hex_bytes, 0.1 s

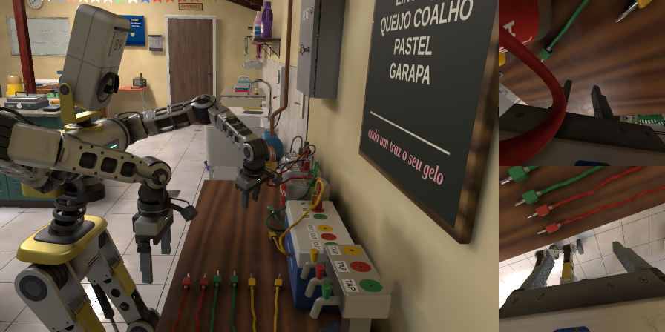R -194 451 754, 0 100 0, -11 0 -99, 110. L 13 473 1192, -6 93 37, -67 23 -70, 38. Base. Camera 553, 1 28 96, 100 -2 0

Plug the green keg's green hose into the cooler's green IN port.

8008008008008008000007C770F7F68A784386EA86800800800
